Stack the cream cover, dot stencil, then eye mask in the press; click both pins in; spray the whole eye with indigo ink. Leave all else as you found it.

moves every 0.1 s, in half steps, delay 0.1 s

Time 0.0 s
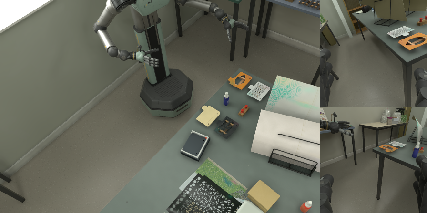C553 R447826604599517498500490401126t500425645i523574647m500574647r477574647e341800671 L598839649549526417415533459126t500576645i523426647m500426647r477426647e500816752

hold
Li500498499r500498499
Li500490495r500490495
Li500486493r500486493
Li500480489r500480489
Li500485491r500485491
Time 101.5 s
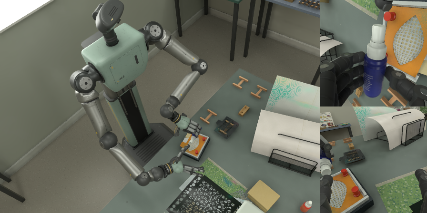C553 R497847414588517544543505410126t500424645i523599633m500574646r477602629e382809430 L498846452561576479434564539028t500525645i523479646m500479646r477479647e516794535

R508498518 L493496496
R506498518 L491496496
R508498520 L489494494500500500500
L492494492
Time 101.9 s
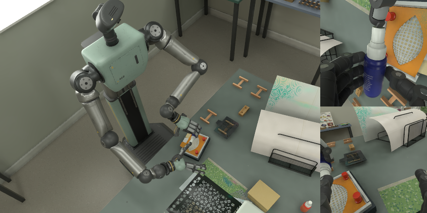C553 R499847416588517544544505410126t500424645i523599633m500574646r477602629e382810431 L497846452562576479434564539028t500525645i523479646m500479646r477479647e515795534

R506498511
R498498498 L496496499
R494500489 L502498509
R503500507 L515500534500502500500
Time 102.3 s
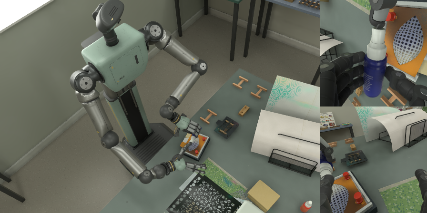C553 R498846416588517545545505411126t500426645i523599633m500574646r477602629e383809430 L498846452562576480434564539028t500525645i523479646m500479646r477479647e515795534

R510500527500502502500 L528500557
R510498527 L521498544500500498500
L506498518
hold
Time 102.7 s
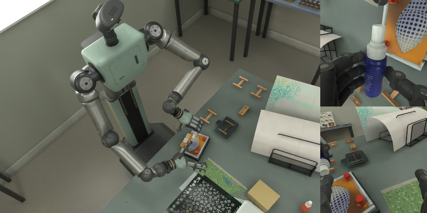C553 R500847419588518544544505410126t500425645i523599633m500574646r477602629e383811433 L502846460562576479434564540028t500525645i523479646m500479646r477479647e520792542

hold
R496498499
hold
L499498504
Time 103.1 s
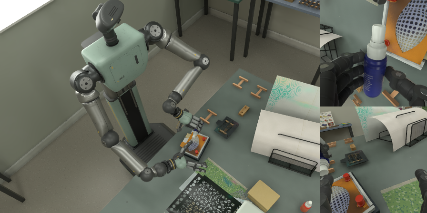C553 R500847419588518544544506410126t500425645i523599633m500574646r477602629e382811433 L502846459562576480435564540028t500525645i523479646m500479646r477479647e520792542

L499498504
hold
hold
R508500518
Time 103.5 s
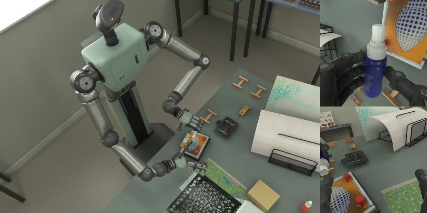C553 R500847419588518544544505410126t500425645i523599633m500574646r477602629e382811433 L502846460562576480435564540028t500525645i523479646m500479646r477479647e520792542

R515502534
R515500534 L496498501
R511496525 L493496496
R506496518 L491496494
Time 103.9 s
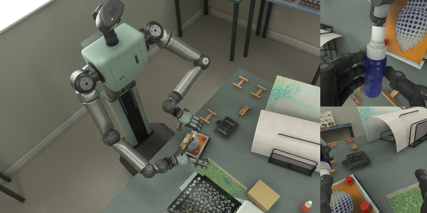C553 R503847424588518544544505410126t500425645i523599633m500574646r477602629e383813436 L502846460562576480434564540028t500525645i523479646m500479646r477479647e520792542

R508496518 L490494492
L490494492
R506498511 L492496492
R498498500 L497498497
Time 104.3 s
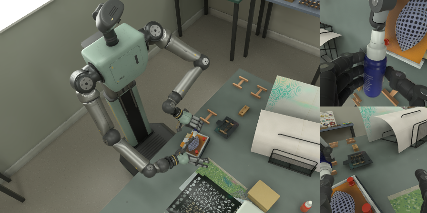C553 R503847425587518545545505411126t500425645i523599633m500574646r477602629e384812436 L502846460562576481434564540028t500525645i523479646m500479646r477479647e519792541

R492500488t500498499 L503498507
R503498505500506500500 L516498530498502502500
R511496523 L528500551498502502500
R509496523 L520498539
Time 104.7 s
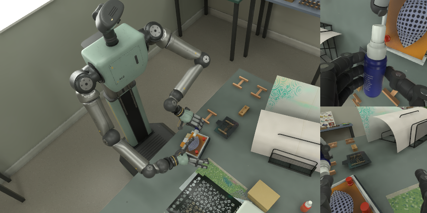C553 R503847425588518544544506410126t500424645i523599633m500574646r477602629e383812436 L504846464562576479434564540028t500525645i523479646m500479646r477479647e521791545

R502498509
Rt500501500 L498498500
R497498497500500498500
hold
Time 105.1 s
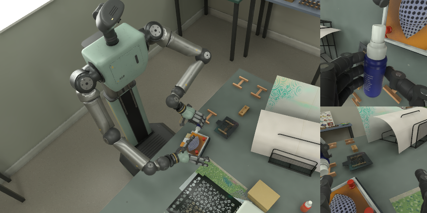C553 R505847427588518543543505410126t500424644i523599633m500574646r477602629e383814438 L506846467561576478434564540028t500525645i523479646m500479646r477479647e523789551

hold
hold
hold
R505498513
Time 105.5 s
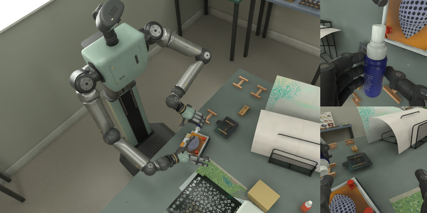C553 R504847427588517543543505410126t500425645i523599633m500574646r477602629e383814438 L506846467561576478434564539028t500525645i523479646m500479646r477479647e523789551

R513500525 Lt500473488i500514496
R514498528 L496498499
R509496523 L493496496
R506498518 L491494494
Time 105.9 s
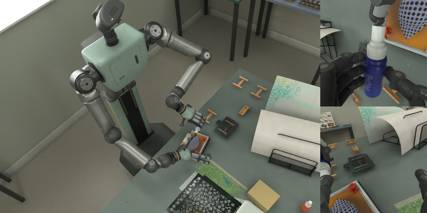C553 R507847431588517543543505410126t500425645i523599633m500574646r477602629e384815441 L506846467561576479434564539028t500524644i523479647m500479646r477479647e523789550

R506498520t500499500 L490494492
Rt500498500
R503498513
R498500500 L497498497
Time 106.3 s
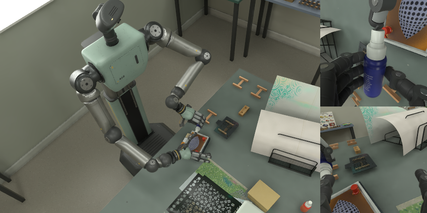C553 R507847432588517545544505411126t500427646i523599633m500574646r477602629e385815441 L506846467562576479434564539028t500524644i523479647m500479646r477479647e523789550

R489500483t500496499 L501500504
R483500474 L504498511
R479498467 L509498516
R484498478t500501500 L506498511
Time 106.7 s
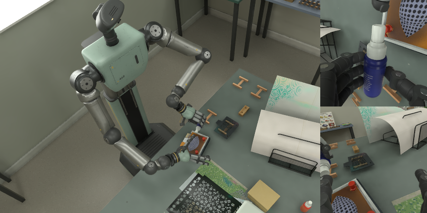C553 R504847427588517544544505410126t500423645i523599633m500574646r477602629e383814438 L507846468561576478434564539028t500524644i523479647m500479646r477479647e523788552

L501498506
hold
hold
R482490482499506504500 L510492519493498503500
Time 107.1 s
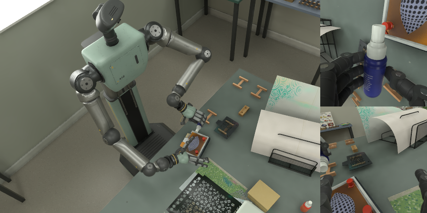C553 R504847426588517543543505410126t500424645i523599633m500574646r477602629e383813438 L508846469561576478434564539028t500524644i523479647m500479646r477479647e524788553

R465482464498514508500 L522486538486494507500
R460478467497522512500 L522488540479490512500
R464476478499528514500 L518496531474488515500
R469478485499530514500 L515500524474490515500
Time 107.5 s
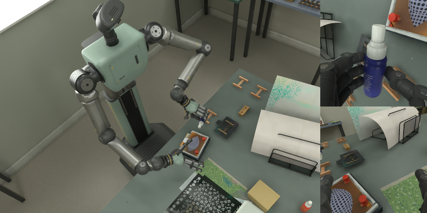C553 R497844419592524532531507405126t500424645i523599633m500574646r477602629e375817441 L512844475557577473428563528028t500524644i523479647m500479646r477479647e525786564

R472482488499526512500 L512502519477490513500
R476486489500522510500 L509502514479492512500
R480490489498518510500 L508502510482494508500e413568559
R479490491498516508500 L506502510486494507500
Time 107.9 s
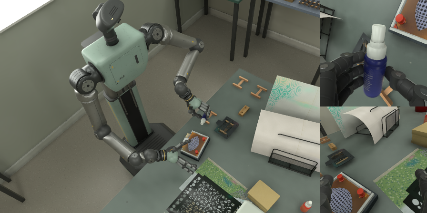C553 R491840416593534513510508401126t500424645i523599633m500574646r477602629e365821453 L515845479550578462419557511028t500524644i523479647m500479646r477479647e510797583

R479490491499516506500 L506502510489494506500
R481492492499514506500 L507504514489494506500
R476490489501516506500 L511502515484494507500
R468490487500518508500 L513504517482492508500
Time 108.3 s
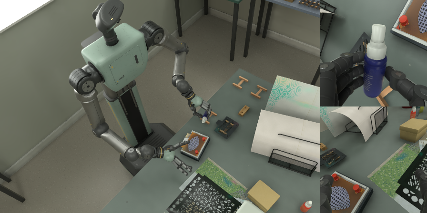C553 R487839413592539502498508400126t500424645i523599633m500574646r477602629e361822458 L517845481548577457415553501028t500524644i523479647m500479646r477479647e482809594

R465490484498520508500 L514504521481492510500e358532514
R458492478500524508500 L519502527479492512500e379522502
R445492471500528510500 L527506537477490513500e424502510
R434490465499532512500 L531506544472488514500e468486526
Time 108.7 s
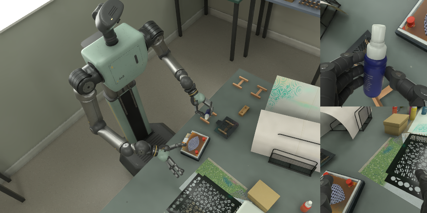C553 R479837409589544488482508402126t500424645i523599633m500574646r477602629e357823463 L521846485545574450412546488028t500524644i523479647m500479646r477479647e460814596

R425490461500534510500 L536508549470488516500
R419492458500534510500 L543508555468490515500
R417492457500534510500 L550506562468490515500
R420490456500536510500 L553506565468490514500
